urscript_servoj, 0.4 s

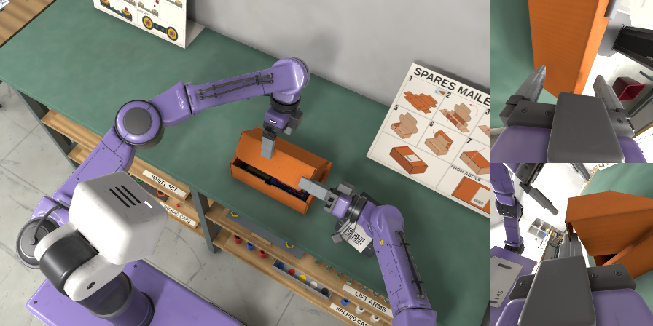R joints 62 54 100 88 11 -66 -42, 525 -91 148, 0 100 0, 70 0 -71, 2. L joints 106 1 71 46 -16 -121 -6, 574 19 191, -21 0 -98, -98 0 21, 93. Torso joints 682. Base. Camera 37 -247 1131, 41 28 -87, 52 -85 -3
servoj([1.0834, 0.9361, 1.7470, 1.5437, 0.1897, -1.1472, -0.7410]) # right
rq_move(250) # right
servoj([1.8581, 0.0176, 1.2446, 0.8048, -0.2804, -2.1077, -0.1088]) # left
rq_move(3) # left
set_torso([0.682])
set_base([0.000, 0.000, 0.0000])

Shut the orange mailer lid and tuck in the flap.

servoj([1.0823, 0.9381, 1.7474, 1.5473, 0.1873, -1.1386, -0.7465]) # right
rq_move(255) # right
servoj([1.8399, 0.0641, 1.2299, 0.9063, -0.3669, -1.9959, -0.1346]) # left
